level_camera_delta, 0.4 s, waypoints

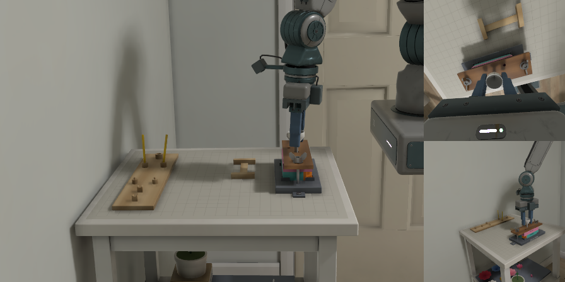R 162 335 1216, -6 100 1, 30 1 96, 32. Base. Camera 1242, -1 26 96, 100 4 0

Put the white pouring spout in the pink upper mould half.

R500507500500500500496 B500500500
